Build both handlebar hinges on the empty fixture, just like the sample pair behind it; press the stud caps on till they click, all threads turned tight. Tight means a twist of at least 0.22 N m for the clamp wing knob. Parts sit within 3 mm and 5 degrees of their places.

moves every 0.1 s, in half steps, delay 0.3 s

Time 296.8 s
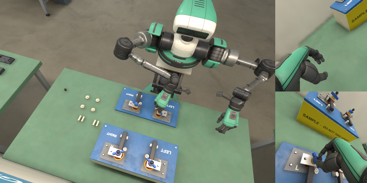C558 R552722358499600499449499414003t516534624i516560625m507545566r490541559l479541553e490655417 L631707329500600500528500596032t515477624i524430626m506430626r490460566l479461560e705667405

Rt500505499i501496499
Rt500506498i501495498m500500499r499501499l500500499
Rt500505499i501496499r500501499
R498498501t500502500i500499500r500500499l500500499
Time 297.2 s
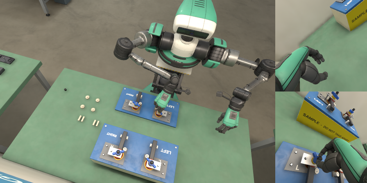C558 R552722358499600499449499414003t516534624i516560625m507545566r490541559l479541554e490656417 L631707329500600500528500596032t515477624i524430626m506430626r490460566l479461560e705667405

R498496501t500499500i500501500m500500501r500499501l500500501
R498494501t500499500i499502500m500500501
R500492500t499498500i499502500
R500488500t499498500i499503500
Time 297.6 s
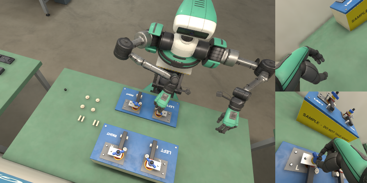C558 R552722358499600499449499414004t516534624i516560625m507545566r490542559l478541553e490656417 L631707329500600500528500596032t515477624i524430626m506430626r490460566l479461560e705667405

R500482500i500502500
R500478500502500499500t500497500m500500502r500500502l500500501
R499476496505500496500i500501500m500498504r500499504l500500502
R485484482t500498500i500501500m500499504r500499505
